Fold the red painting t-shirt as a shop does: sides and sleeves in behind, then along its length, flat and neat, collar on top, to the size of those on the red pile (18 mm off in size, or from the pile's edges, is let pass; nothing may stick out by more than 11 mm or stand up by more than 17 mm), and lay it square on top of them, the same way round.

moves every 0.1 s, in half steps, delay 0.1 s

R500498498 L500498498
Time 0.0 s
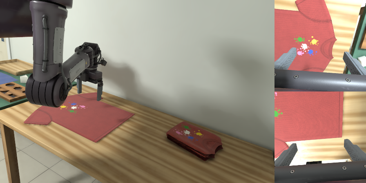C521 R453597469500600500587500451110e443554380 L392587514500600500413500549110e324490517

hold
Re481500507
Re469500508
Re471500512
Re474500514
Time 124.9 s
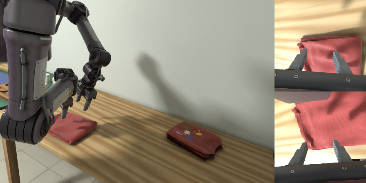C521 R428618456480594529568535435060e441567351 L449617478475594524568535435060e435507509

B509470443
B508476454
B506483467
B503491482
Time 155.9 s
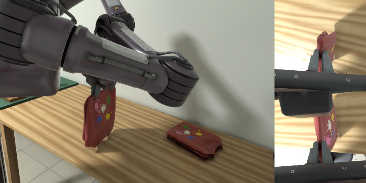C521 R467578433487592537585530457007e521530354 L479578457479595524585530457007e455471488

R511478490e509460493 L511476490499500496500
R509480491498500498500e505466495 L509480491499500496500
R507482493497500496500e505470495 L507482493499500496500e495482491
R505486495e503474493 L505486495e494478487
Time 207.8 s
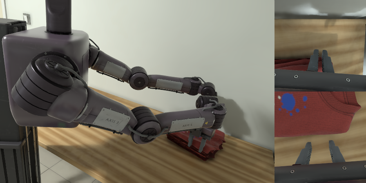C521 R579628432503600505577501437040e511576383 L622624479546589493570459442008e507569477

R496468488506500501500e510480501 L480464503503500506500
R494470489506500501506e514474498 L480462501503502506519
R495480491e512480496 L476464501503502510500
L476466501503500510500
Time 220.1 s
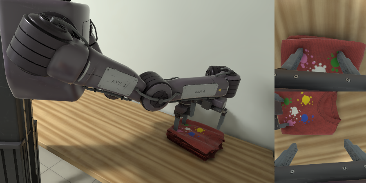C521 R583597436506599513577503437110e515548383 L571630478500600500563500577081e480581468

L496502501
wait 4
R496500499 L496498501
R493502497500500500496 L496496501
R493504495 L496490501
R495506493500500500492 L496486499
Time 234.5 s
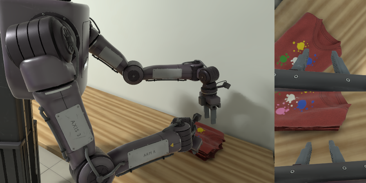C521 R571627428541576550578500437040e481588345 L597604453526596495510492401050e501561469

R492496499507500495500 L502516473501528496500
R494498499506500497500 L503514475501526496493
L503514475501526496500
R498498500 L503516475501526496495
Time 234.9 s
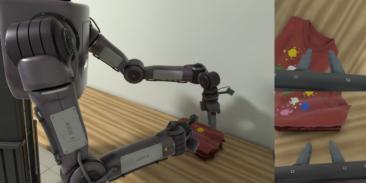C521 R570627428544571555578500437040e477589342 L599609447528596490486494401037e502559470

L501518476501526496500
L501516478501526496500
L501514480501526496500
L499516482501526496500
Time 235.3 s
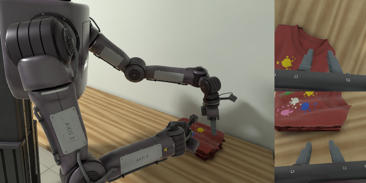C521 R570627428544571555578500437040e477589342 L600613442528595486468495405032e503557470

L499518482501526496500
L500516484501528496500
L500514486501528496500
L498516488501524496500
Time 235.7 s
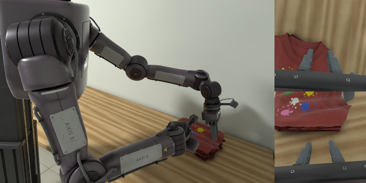C521 R570627428544571555578500437040e477589342 L601617438527594482449498414032e505555469

L497516490502518498500
L497512494502512498500
L497510494
L495508497
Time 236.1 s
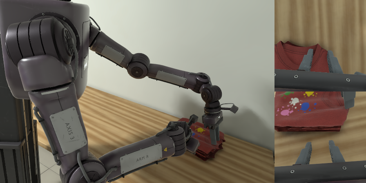C521 R570627428544571555578500437040e477589342 L601621436526594479437500422032e506552468

L495504497
L496504499
hold
hold
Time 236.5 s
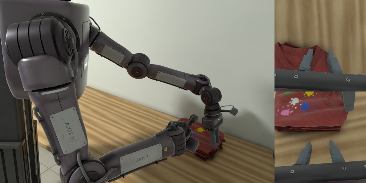C521 R570627428544571555578500437040e477589342 L602623435526594479437500423032e506552467

hold
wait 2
L494498503
R498500502 L492498503
hold
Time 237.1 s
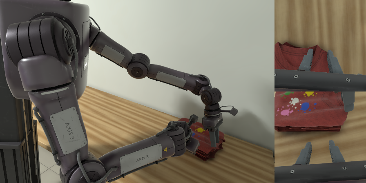C521 R570627428544571555578500437040e477589342 L602623435527594479437500422032e506552467

R498498500
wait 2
L496500499
L496504499500500500497
L494508499
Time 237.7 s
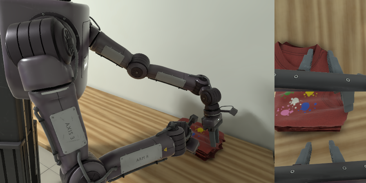C521 R570627428544571555578500437040e477589342 L601623435526594479437500423032e506552467

L494510499
L494512499
L493512497
L493512497
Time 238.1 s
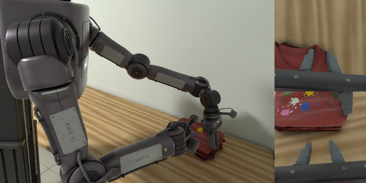C521 R570627428544571555578500437040e477589342 L601626435526594479437500422029e506553467

L494512499
L494508499498500500497
L494506499e501498492
Le499500494
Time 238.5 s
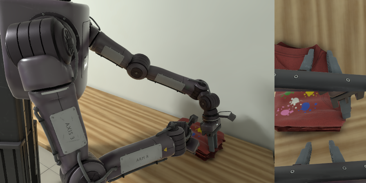C521 R570627428544571555578500437040e477589342 L601629434526594478437500423029e506552466

hold
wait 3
L494498501500500500503
hold
hold
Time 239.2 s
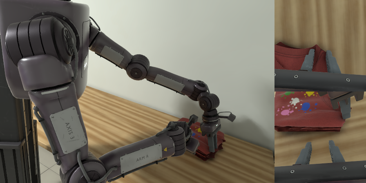C521 R570627428544571555578500437040e477589342 L601629434526594478437499422027e506553465

hold
L496500501500500500497
L496502499
L496502499
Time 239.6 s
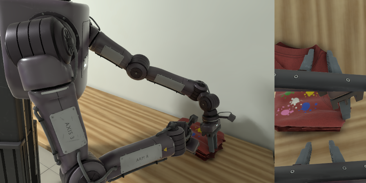C521 R570627428544571555578500437040e477589342 L601630434526594478437500423029e506552465

L496502501500500500509
L494502501500500500490
L494502499
hold
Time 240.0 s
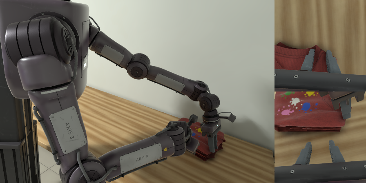C521 R570627428544571555578500437040e477589342 L601630434526594479437500423028e506552464

hold
L494502499500500500509
L492502499500500500503
L494502501
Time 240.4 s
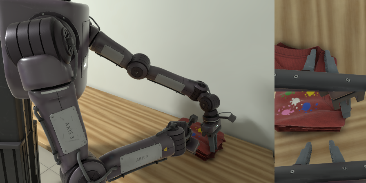C521 R570627428544571555578500437040e477589342 L601630434526594479437500422020e506552464

L494502501498500500497
L497502505498500500490
L494504503500500500495
L494502503
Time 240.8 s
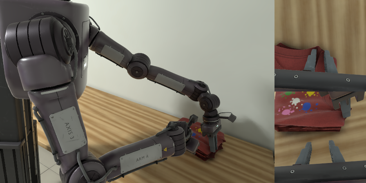C521 R570627428544571555578500437040e477589342 L602630434526594478437500423017e507551464

L495502505500500500492
L497502505500500500492
L497504507500500500491
L494504503500500500495
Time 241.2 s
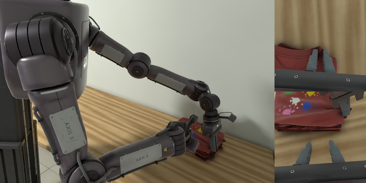C521 R570627428544571555578500437040e477589342 L602630435526594479437500423009e507550464

L494502503
hold
hold
hold
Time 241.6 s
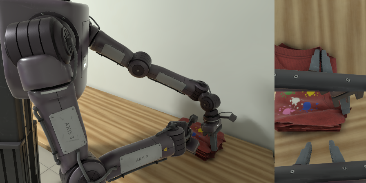C521 R570627428544571555578500437040e477589342 L602630435526594478437500423003e507550464

hold
L494496503500500500490
L492494503
L492488503
L491480505
L491474505
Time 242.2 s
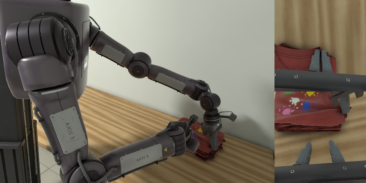C521 R570627428544571555578500437040e477589342 L602629435526594478437500423003e507551465

L490472503
L492472503
L493474505
L491472505
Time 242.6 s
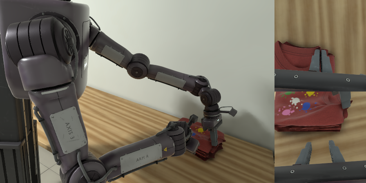C521 R570627428544571555578500437040e477589342 L602624436526594479437500423003e506552468

L491474505
L491474507
L491474507
L493476505
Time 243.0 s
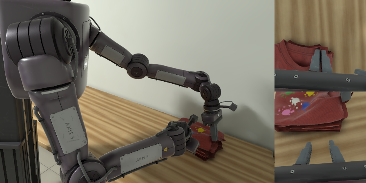C521 R570627428544571555578500437040e477589342 L600617438526594479437500423003e505553470

L493476505
L493480505
L495488505
L494492503
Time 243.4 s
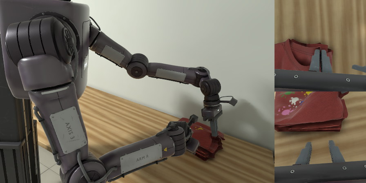C521 R570627428544571555578500437040e477589342 L600614439526594478437500423003e505553471

hold
hold
hold
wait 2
L498500498
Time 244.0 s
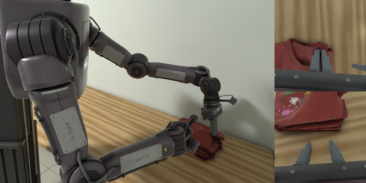C521 R570627428544571555578500437040e477589342 L600613439526594478437500423003e505553472

hold
hold
hold
hold
R502498514503498495503
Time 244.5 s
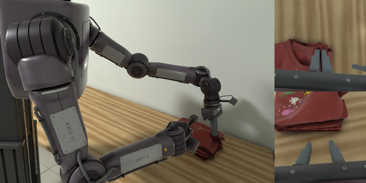C521 R570627428544571555578500437040e477589342 L600613439526594478437500423003e505553471

R506498527509494491504
R506498529509494493500
R506498527507494493505
R506498527507494495500
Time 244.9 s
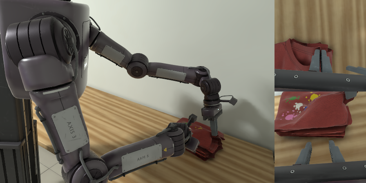C521 R571627434545566560580500440045e478589343 L600613439526594478437500423003e505553471

R506498525507494495500
R507498523
R509498523502496498500
R507496521
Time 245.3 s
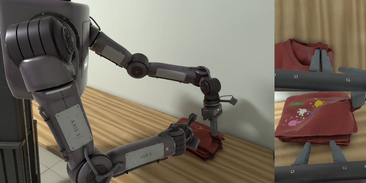C521 R573627439545562564582500443045e480588346 L600613439526594478437500423003e505553471

R507498519502498500500
R508498517
R508498517500498500500
R508498515
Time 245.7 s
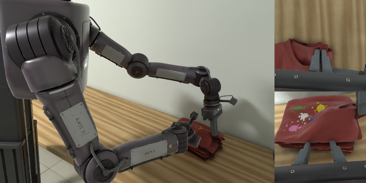C521 R576627444544561566583500444045e483587350 L600613439526594478437500423003e505553471

R508498513
R508498513
R508496513
R506498511
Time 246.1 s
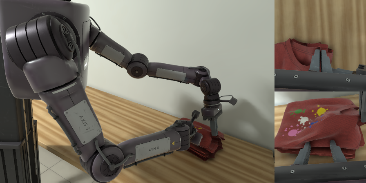C521 R578627448544561566583500445045e487585354 L600613439526594478437500423003e505553471

R506498511
R508498511
R506498511
R506500511
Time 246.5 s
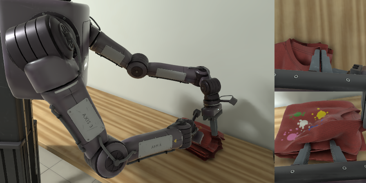C521 R580627450544561566583500445045e488585356 L600613439526594478437500423003e505553471

R505498509
R505498509
R505498509
R505498507
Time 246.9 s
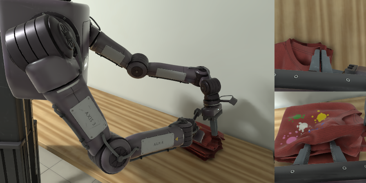C521 R582627452544561566583500445045e490583358 L600613439526594478437500423003e505553471

R505498505
hold
R498498500
hold
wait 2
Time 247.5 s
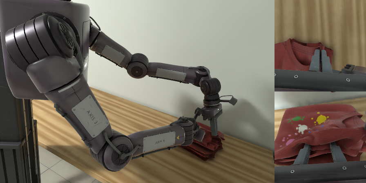C521 R583627454544561566583500445045e491582359 L600613439526594478437500423003e505553471

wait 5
R498498500500498500500 L497504496
L499510496
L499512496498500498500
R498500498 L499512494
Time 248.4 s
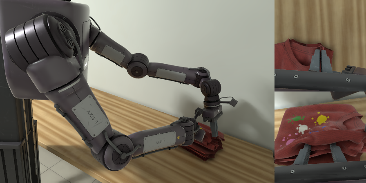C521 R583627454543561566584500445045e492582359 L600615439526594478437500423003e505553471

L497510496
L499508496
R498498498 L499510494
L497508494
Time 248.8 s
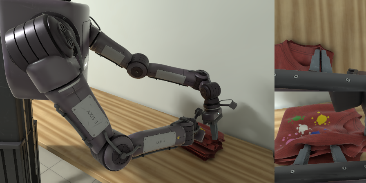C521 R583627454543561566584500445045e492582359 L601618438527594477437500423003e505553470

R495498495 L497506496
R491498491 L496506499
R486498484 L495504497
R482498474498500500500 L495504497
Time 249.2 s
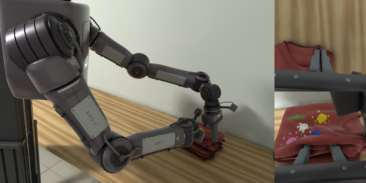C521 R581627452543561566584500445045e491583358 L601620437527594478437500423003e506553469

R477500467 L497502496
R475500465498500502500 L497502496
R473500465498502502500 L495502497
R475498465498502502500 L496502499
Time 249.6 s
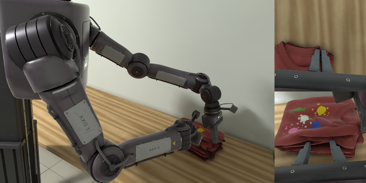C521 R577627445543563565584500445045e487586353 L602621437527594477437500423003e506552469

R480498471498502502500 L494504499
R483498476496502501500 L496504499
R485500480 L496506499
R487500480498500502500 L496506499
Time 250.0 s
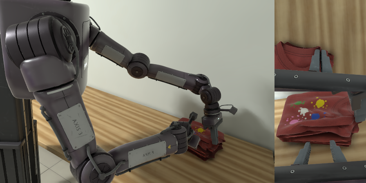C521 R573627439543565563583500444045e482588347 L602623436527594478437500423003e506552468

R487498482498502502500 L496506499
R488498484 L496504499
R490498485496502501500 L496504499
R492496485496502503500 L496506499
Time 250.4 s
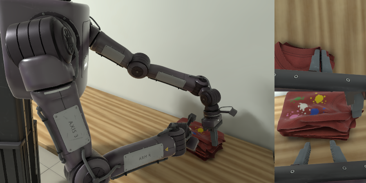C521 R570627435543566562582500443045e479588344 L602624436527594477437500423003e506552467

R492498487498502502500 L494508499
R492498489498502502500 L494506501
L494502501
R498498498
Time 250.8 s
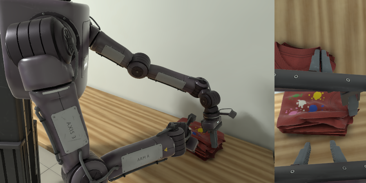C521 R569627432543568560581500442045e478589343 L602626436527594478437500423003e506551467

hold
hold
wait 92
L494490501502500502500
L494484501
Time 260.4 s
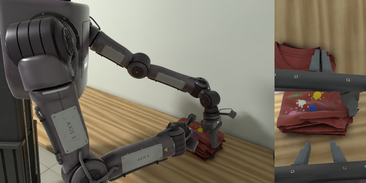C521 R569627432543568560581500442045e478589343 L602626436526594478437500423003e507551466

L494478501
L493474505
L493468507
L493466507
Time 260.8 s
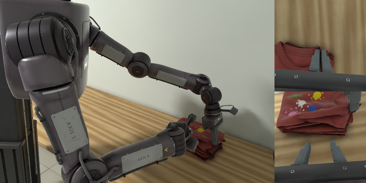C521 R569627432543568560581500442045e478589343 L602621437526594479437500423003e507551468

L493466507
L495466509
L495466509
L493466511e502496502
